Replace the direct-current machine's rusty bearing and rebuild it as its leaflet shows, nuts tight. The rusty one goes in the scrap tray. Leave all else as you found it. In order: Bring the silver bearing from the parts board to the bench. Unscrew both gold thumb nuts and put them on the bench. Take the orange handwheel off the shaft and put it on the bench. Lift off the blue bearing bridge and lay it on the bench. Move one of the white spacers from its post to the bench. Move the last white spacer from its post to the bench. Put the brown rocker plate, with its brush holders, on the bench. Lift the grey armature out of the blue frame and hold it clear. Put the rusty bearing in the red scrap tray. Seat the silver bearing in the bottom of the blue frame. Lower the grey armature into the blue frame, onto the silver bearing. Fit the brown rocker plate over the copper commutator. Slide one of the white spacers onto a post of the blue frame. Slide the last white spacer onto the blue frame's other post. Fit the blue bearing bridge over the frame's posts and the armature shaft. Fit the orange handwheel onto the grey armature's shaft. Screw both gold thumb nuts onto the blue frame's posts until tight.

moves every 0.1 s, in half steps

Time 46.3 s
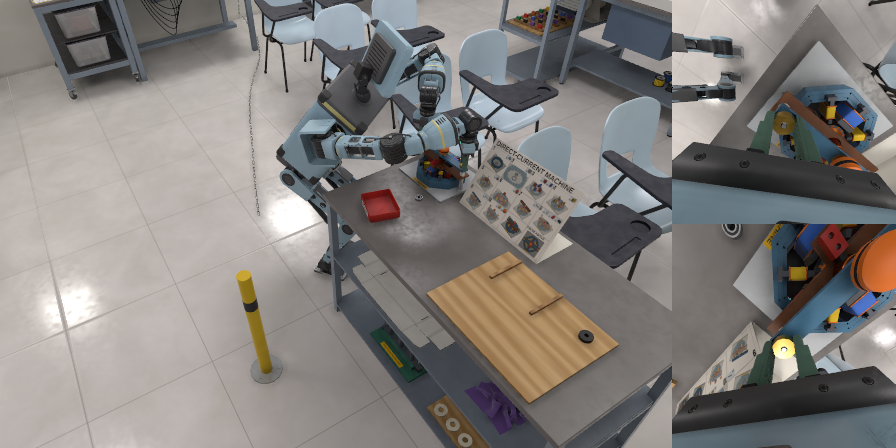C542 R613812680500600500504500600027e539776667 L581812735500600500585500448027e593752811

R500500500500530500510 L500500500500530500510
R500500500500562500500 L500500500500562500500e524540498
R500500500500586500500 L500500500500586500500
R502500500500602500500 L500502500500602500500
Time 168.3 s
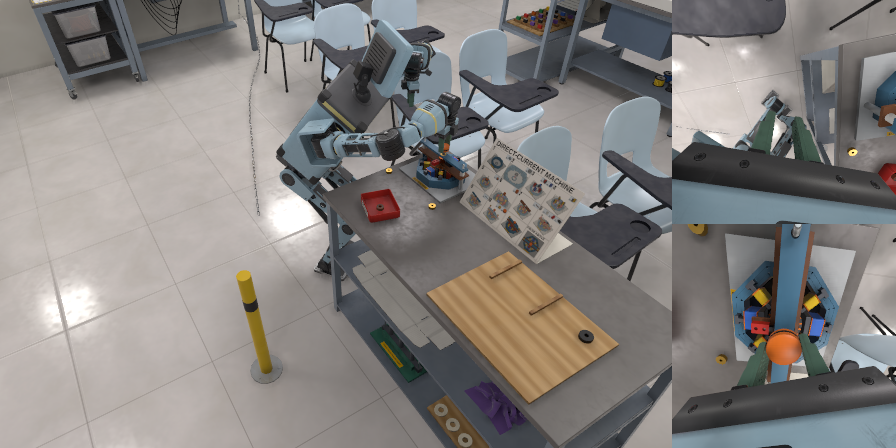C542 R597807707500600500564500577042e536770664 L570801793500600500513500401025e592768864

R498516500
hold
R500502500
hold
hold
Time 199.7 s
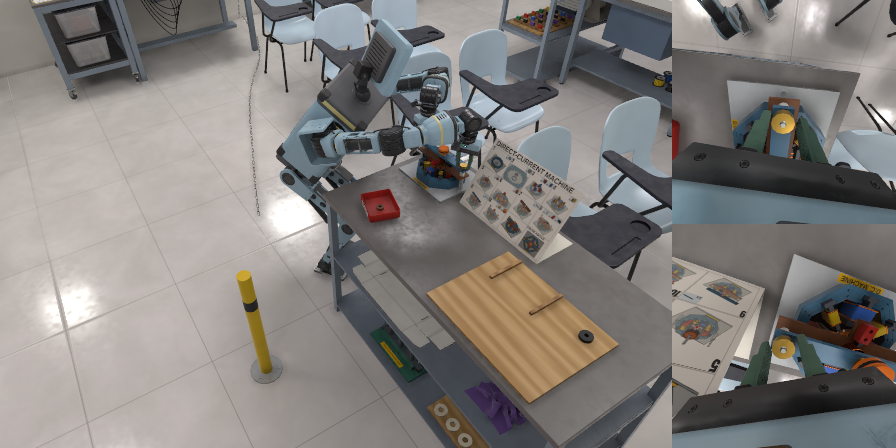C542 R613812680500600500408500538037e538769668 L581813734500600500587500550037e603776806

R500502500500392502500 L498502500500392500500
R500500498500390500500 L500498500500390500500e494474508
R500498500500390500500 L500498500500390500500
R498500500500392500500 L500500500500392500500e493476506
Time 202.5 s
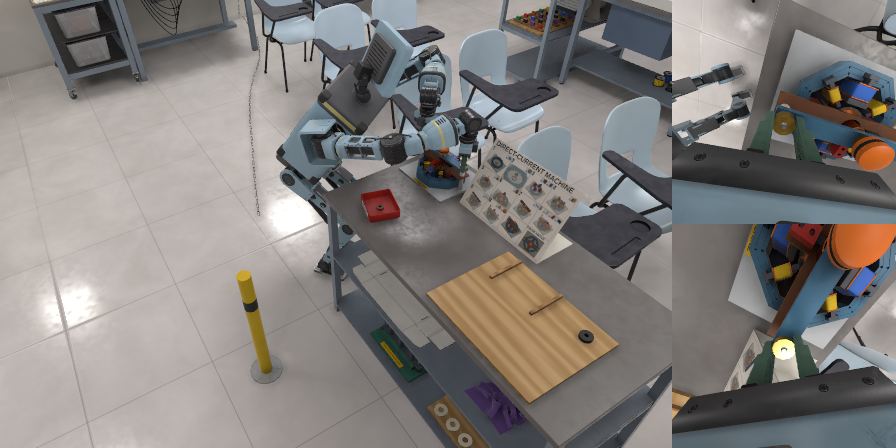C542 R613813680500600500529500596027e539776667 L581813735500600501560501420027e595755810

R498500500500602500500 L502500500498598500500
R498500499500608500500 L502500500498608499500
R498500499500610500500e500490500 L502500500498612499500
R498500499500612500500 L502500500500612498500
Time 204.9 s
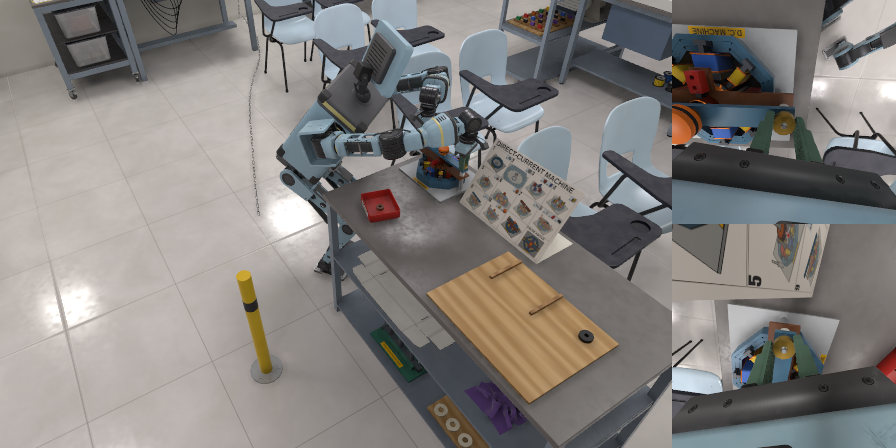C542 R613813680501600500436500423027e538772667 L581813734499600500468500595027e603776807

R496500501500536502500 L502500500500536498500e500500498
R496500501500534502500 L502500500500534498500
R496500501500534502500 L502500500500534498500e498492500
R498500500500536502500 L502500500500536498500e495478505
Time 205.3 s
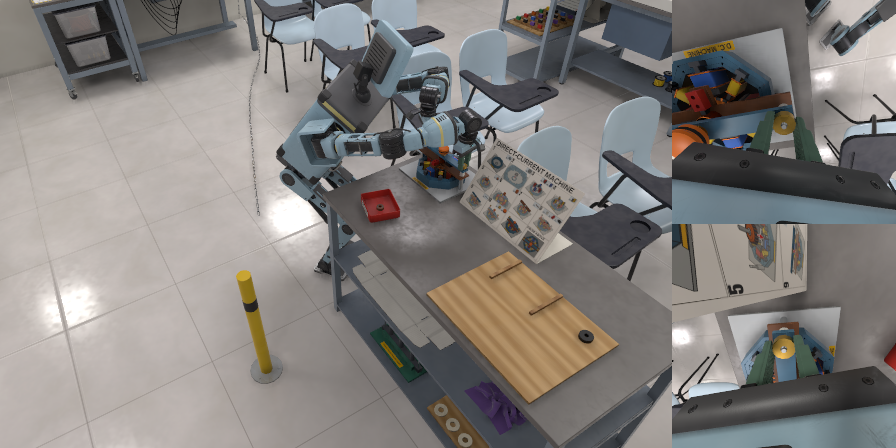C542 R613813681500600500421500439028e538771667 L581813734500600500490500599028e603775807

R498502499500536500500 L500500498500536500500
R500502498500534500500 L500500498500534500500
R499500496500532500500 L500500500500534500500
R499500496500532500500 L500500500500532500500
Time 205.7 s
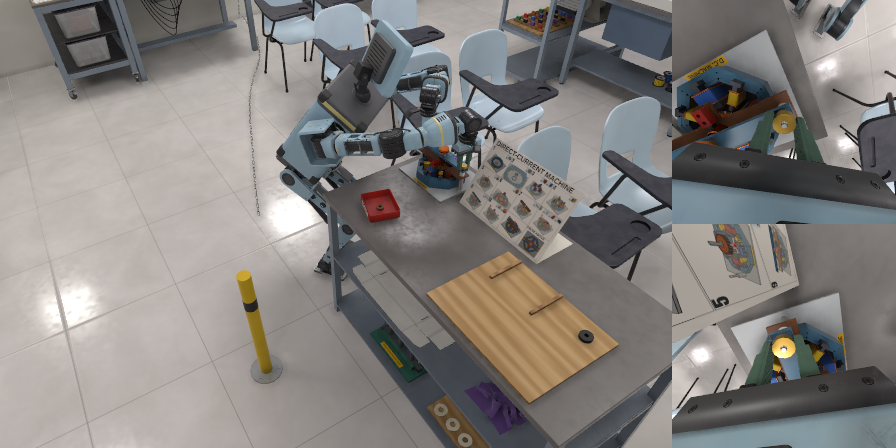C542 R613813681500600500409500459029e538771667 L581813734500600500514500599029e602774807

R497500497500532500500 L498500500500530500500e500500500
R498500499498530500500 L498500500500530498500
R498500499499528502500 L498500500500528498500
R498500499500528502500 L498500500500528500500
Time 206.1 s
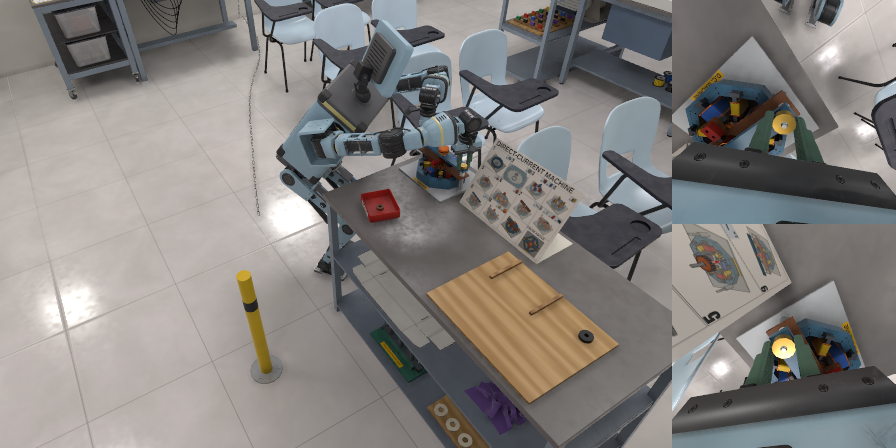C542 R613813681500600500402500479029e538771668 L581813734501600500535500594029e603775807

R498500499500528500500 L500500500500526500500
R497500497500526500500 L500500500500524500500
R497500497500524500500 L500500500500524500500
R498500499500524500500 L500500500500524500500e499492504
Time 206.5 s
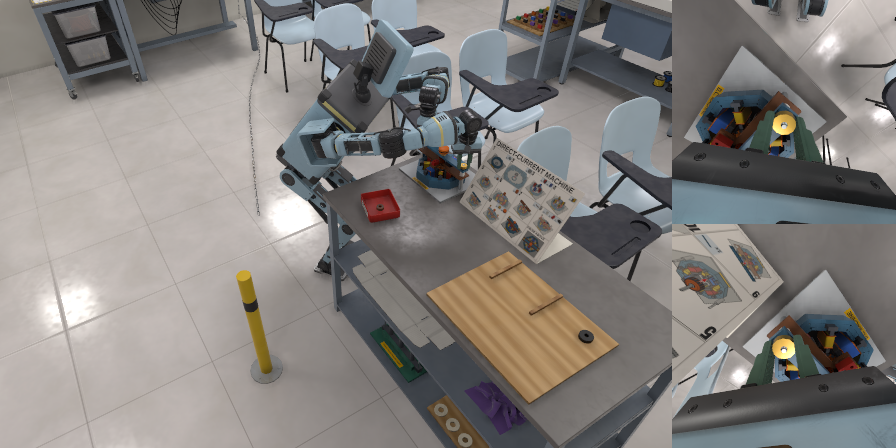C542 R613813680500600500400500499027e538771667 L581813734500600500553500585028e603776806

R498500499498524500500 L500500500500524500500
R498500499499520502500 L500500500500516500500
R498500499500512502500 L500500500500510500500
hold
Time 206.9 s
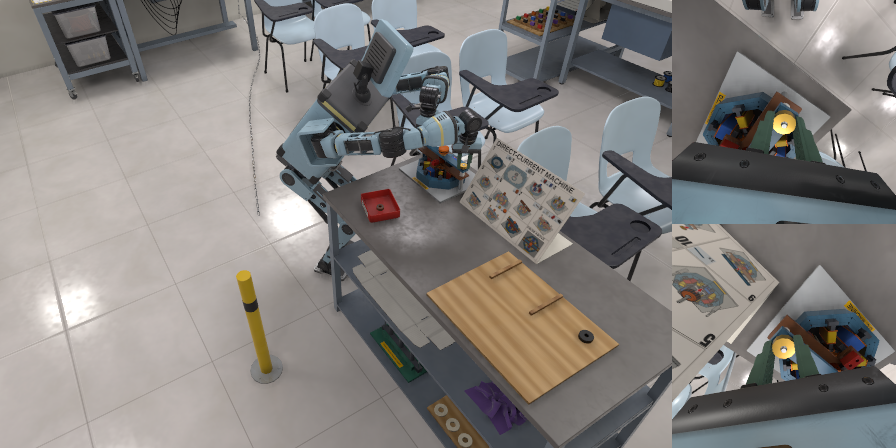C542 R613813681500600500400500509027e538770668 L581813734500600500561500579027e603775806

hold
R498500499500516500500 L499500502500514500500
R498500499500526500500 L499500502500526500500
R498500499500530500500 L500500502500532500500e500502502
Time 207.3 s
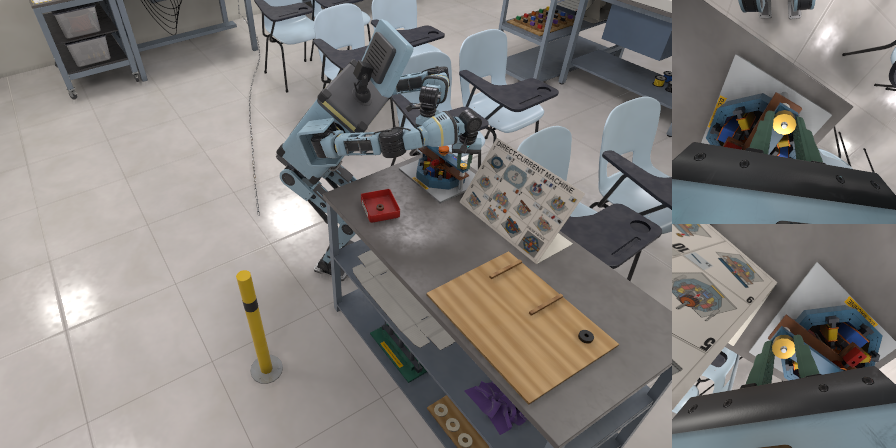C542 R613813681500600500401500517028e538770668 L581813734500600500566500575028e603776806

R498500499500530502500 L500500500500530500500
R498500499500530502500 L500500500500530500500
R498500500500530500500 L500500502500530500500e497486505
R498500500500528500500 L499500502500528500500e496478507
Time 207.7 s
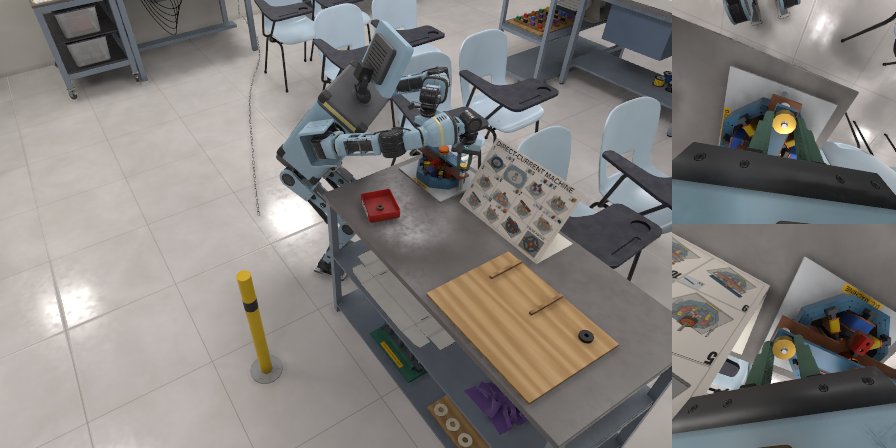C542 R613813680500600500406500534029e538770668 L581813734500600500579500562029e603775807

R498500500500526500500 L500500502500526498500
R498500500500518500500 L500500502500518498500
hold
hold
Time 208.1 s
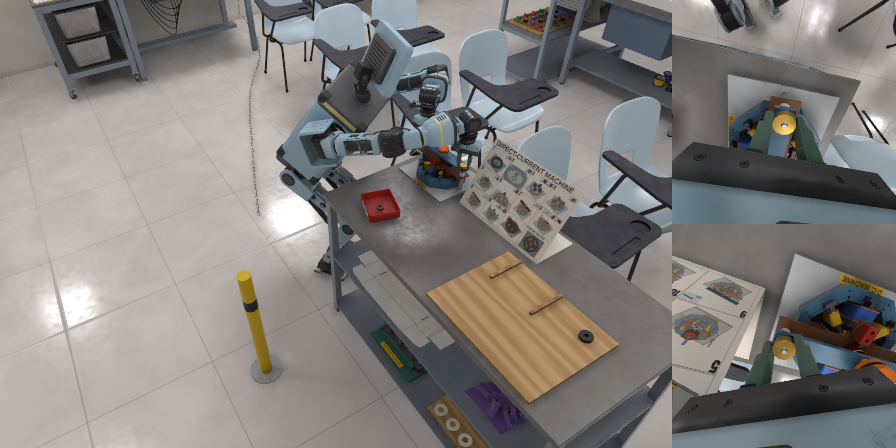C542 R613813680501600500412500547029e538770668 L581813734500600500587500549029e602774807

R498500500500500502511 L500500502500500500511
hold
hold
hold
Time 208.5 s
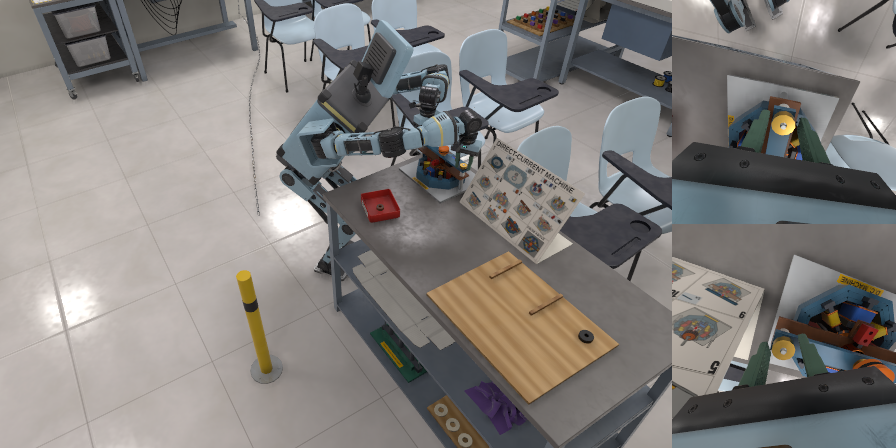C542 R613813680500600500412500547040e538770668 L581813735500600500587500549040e602774807

L500498498
R500490500 L500488498
R500478502 L500476500
R499458502 L500460502e492474500
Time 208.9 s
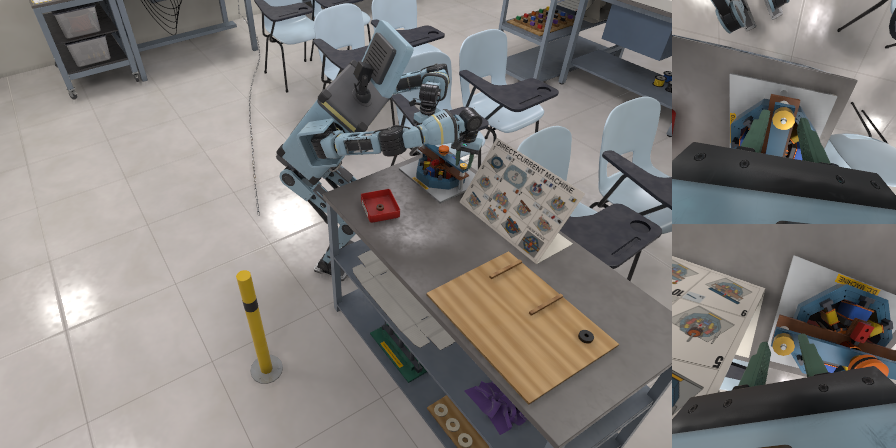C542 R613809680500600500412499547040e538769669 L581810734500600500587500549040e602773807

R496444501 L497446503e489468497
R487440499500496498500 L490442511500496500500e488466503
R475448500500488500520 L484448520500490500520
R463460499500480500500 L478458528500480500500
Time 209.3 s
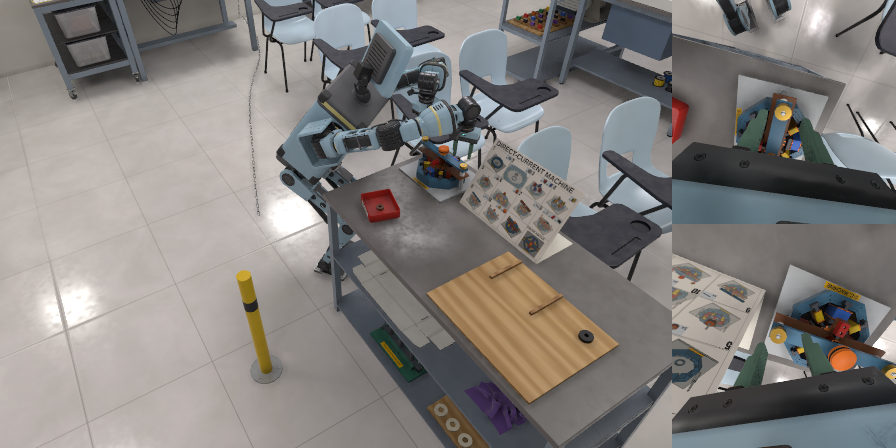C542 R609797680500600500409500542056e536763670 L579798737501600499584500554053e600766808

R454470499500472500500 L472470536500470502500
R450478498500468500500 L468478539500468502500
R451480500500468500500 L468480539500470500500
R461486499500476502500 L474486531502476500500
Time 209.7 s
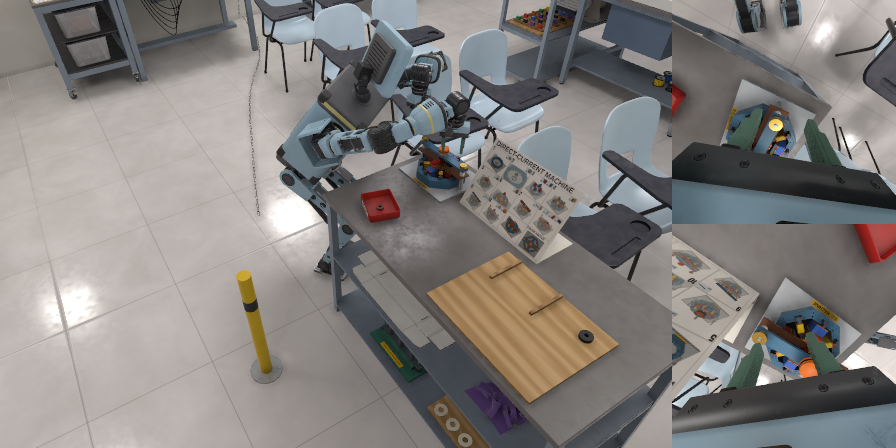C542 R598792680501600500402501520060e528760661 L572793746500600499569500572060e599761814

R473490498500484502500 L484490520502484501500e494482516
L494496510500492502500
L499500502500498500500
hold
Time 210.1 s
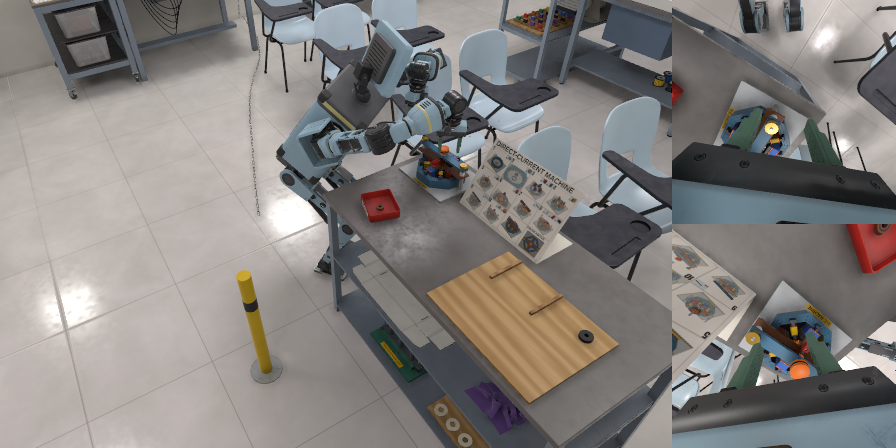C542 R596791680500600500401500515060e525759659 L570792748500600500565500576060e598759817

hold
R498500500
hold
R500500500
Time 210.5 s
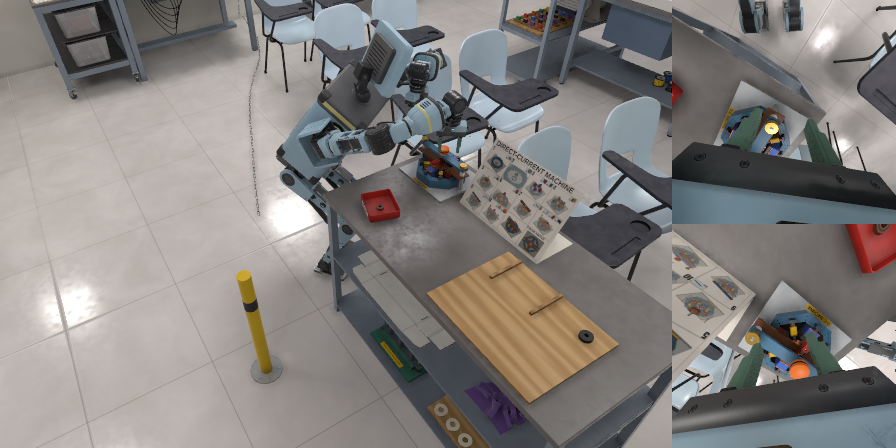C542 R595791680500600500401500515060e525759659 L570792748500600500565500576060e598759817

hold
hold
hold
hold
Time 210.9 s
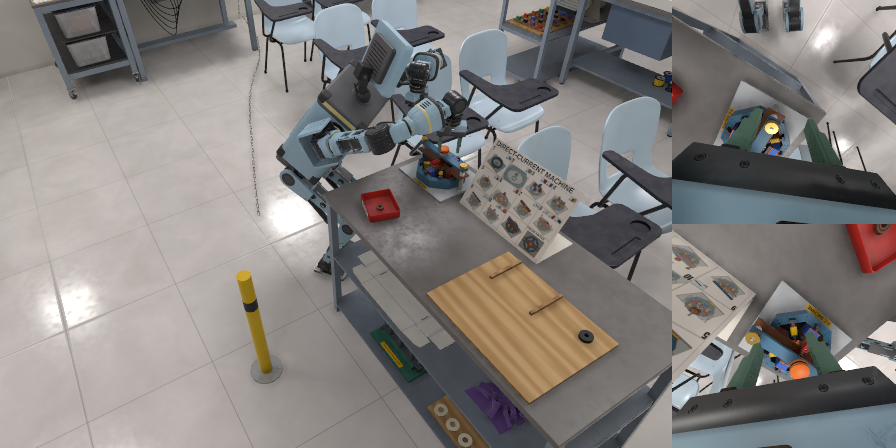C542 R596791680500600500401500515060e525759659 L570792747500600500565500576060e598759817

hold
hold
hold
hold
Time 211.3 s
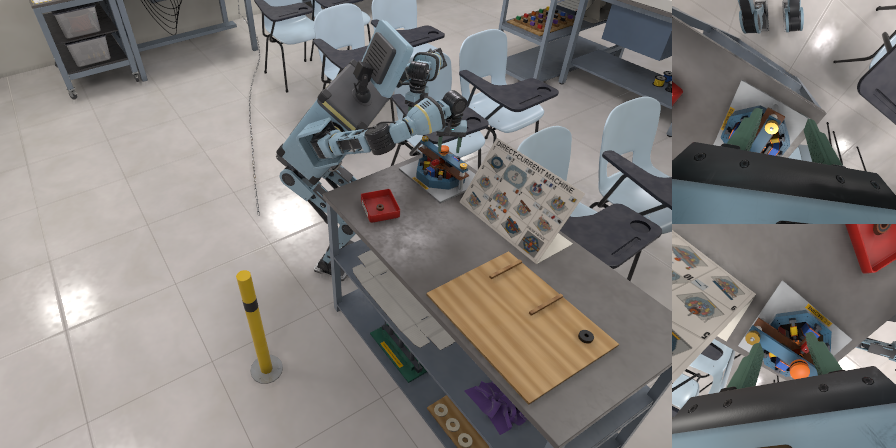C542 R596791680500600500401500515060e525759659 L570792747500600500565500576060e598759816

done
